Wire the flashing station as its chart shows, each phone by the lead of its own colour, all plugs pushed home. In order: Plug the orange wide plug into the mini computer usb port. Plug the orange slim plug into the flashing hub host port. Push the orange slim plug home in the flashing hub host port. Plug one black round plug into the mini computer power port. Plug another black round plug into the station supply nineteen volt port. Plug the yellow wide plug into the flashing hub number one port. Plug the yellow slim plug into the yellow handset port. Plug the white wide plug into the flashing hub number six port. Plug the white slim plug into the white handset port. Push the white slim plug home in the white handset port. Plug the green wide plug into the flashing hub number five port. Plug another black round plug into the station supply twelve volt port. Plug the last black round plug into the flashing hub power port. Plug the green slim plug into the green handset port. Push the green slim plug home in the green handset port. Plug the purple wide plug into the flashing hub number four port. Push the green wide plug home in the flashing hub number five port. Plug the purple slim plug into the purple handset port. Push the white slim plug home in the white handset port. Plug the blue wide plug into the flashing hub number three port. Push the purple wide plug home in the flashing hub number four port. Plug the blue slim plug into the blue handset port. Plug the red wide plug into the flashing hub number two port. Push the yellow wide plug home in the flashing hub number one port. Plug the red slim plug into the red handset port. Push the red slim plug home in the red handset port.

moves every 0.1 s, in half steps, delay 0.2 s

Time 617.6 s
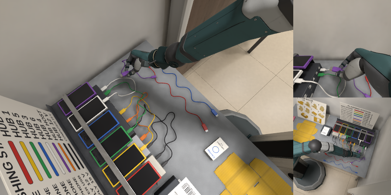C571 R470643322442573465458510590002t515535625i516560626m507545562e568536296

R467556491
R480560481501496502500
R487558473501496502500
R493552467500494500500
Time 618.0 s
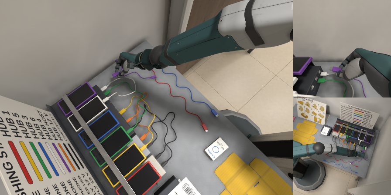C571 R459650324442573464458510590002t515535625i516560626m507545562e564552296

R498542462500494500500t500514495i502486495
R498536460500494500500t500509497i502490497
R497534458501494502500
R492530465t501510497
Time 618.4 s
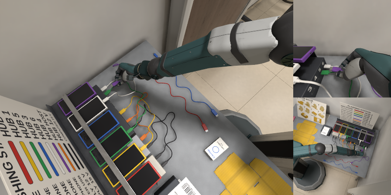C571 R457662317444573462454510588002t515535625i516560626m507545562e563562293

R487526473500496500500
R484520479500496500500
R483516482
R488510491
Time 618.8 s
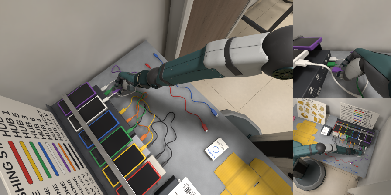C571 R455669310445573460451510586003t514534625i517560626m507545562e562569290

hold
hold
R502500499500500500500
hold
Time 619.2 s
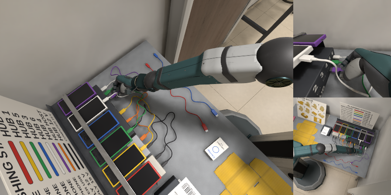C571 R453671307445573459450510586003t514534625i517560626m507545562e563574288

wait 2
R499500498
R496502497
R496502497
R496502497
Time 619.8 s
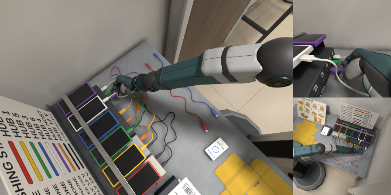C571 R453671307445573459449510586003t514534625i517560626m507545562e563574288

R494500497
R495500496500498500500
R495498496
R495498496
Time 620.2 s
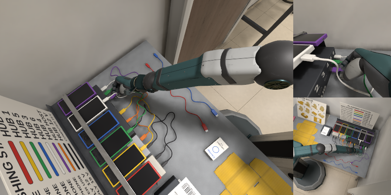C571 R452671306445573459449510586003t514534625i517560626m507545562e563576288

hold
Rt502511497
Rt503513496i501488496
Rt503515495i501486495
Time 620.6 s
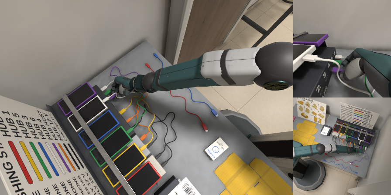C571 R451671306446573459449510585003t513535625i517561626m507545562e563576288

Rt503517494i502484494
Rt504518494i503482494
Rt504520493i504481493
Ri503481493
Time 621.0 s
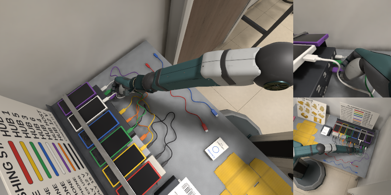C571 R451671306446573459449510585002t513535624i516560626m507545562e563576288

hold
Ri501480492
hold
R499500498
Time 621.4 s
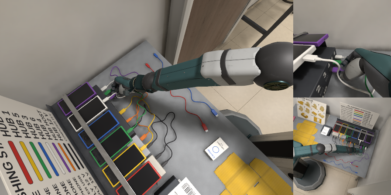C571 R451671306446573459449510585002t513536624i517561626m507545562e563576288

R498500496
R498498496
R497496495
hold
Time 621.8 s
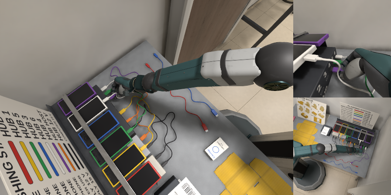C571 R451671306446573459449510585002t513536624i515561626m507545562e563576287

R497496495
R495496496
R494496494
hold
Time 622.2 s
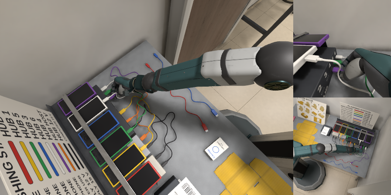C571 R451671305446573459449510585002t513536624i515561626m507545562e563576287

hold
hold
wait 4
R496500493500498500500
R495500491
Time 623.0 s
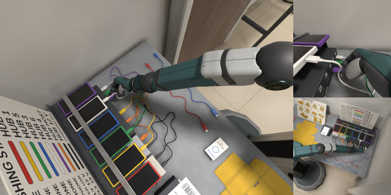C571 R451670305446573458449510585002t512536624i515561626m507545562e563576287

R492500490
R492500490
R492500489501498502500
R492500490
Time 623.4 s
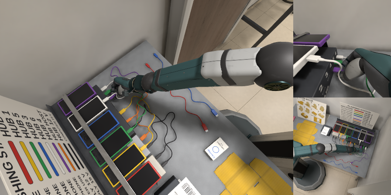C571 R451670305446573458448510585001t512536624i515561626m507545562e563576287

hold
hold
hold
hold
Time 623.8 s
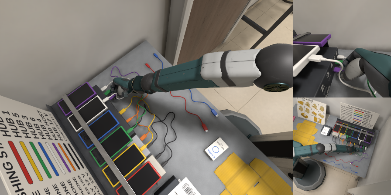C571 R450670304446573458448510585001t511536624i515561626m507545562e563577287

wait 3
Rt506522492i504477491
R492498493
R489498492
hold
R490500490t508522492
R489500488500498500500
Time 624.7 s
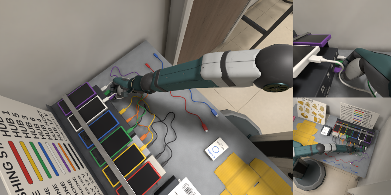C571 R449670304446573458448510585001t509537624i515561626m507545562e563578287

R488500486
R488500486i504476490
hold
R499500494
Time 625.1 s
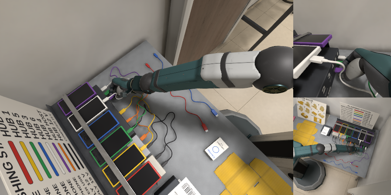C571 R448670303446573458447510584001t508537624i516561626m507545562e563579286

hold
hold
hold
hold
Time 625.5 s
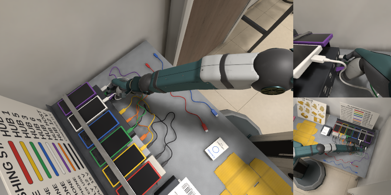C571 R448671303447573458447511584000t512539624i527560626m507545562e563580286

hold
R496496493t505518493i492479491m500500501
R497496495t504507497i490489495m500499505
R501498497t504495500i491499498m500499509
R505502502t506492501i497503499m499501508
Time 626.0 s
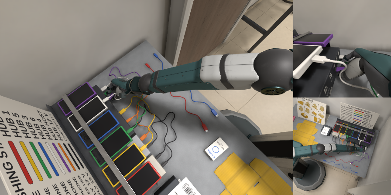C571 R448670303447573458447510584000t510539623i522561626m507545563e563580286

R505502504t506493501m499500506
R506502506500502500500t504495500i499504500m500499504
R504500507t502497500i499503500m500499503
R503500505t500499500i498503501
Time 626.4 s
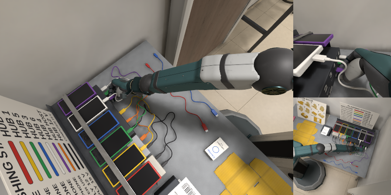C571 R449671303446573458447510584008t515530624i516563625m506544572e563579286

Rt499501500
hold
R499500498i499503500
hold
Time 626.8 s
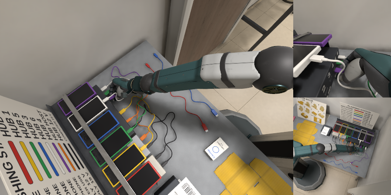C571 R449671304446573458448510585010t516529624i515564626m506543574e563578286

R500500500
R504500503
R508500507
R511498508500502500500
R512500509
R509498509i500501500
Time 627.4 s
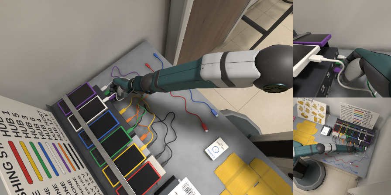C571 R450671304446573458448510585009t515529624i515564625m506544574e563577287

R509498509500502500500i500499500
R511498508i500498500
R511498508
Ri500499500
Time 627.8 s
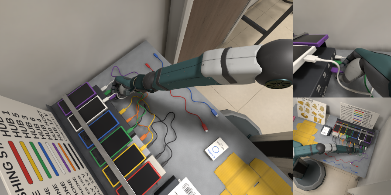C571 R452670306445573459449510585010t515529624i515566625m506544574e563574288

hold
hold
hold
hold
hold
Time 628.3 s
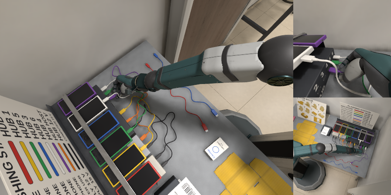C571 R453670307445573459449510586009t515529624i515564625m506544574e563572289

hold
R503502501503500505500
R504504500506498511500
R506506499508498514500
R504506498508498514500
R504504498505498509500
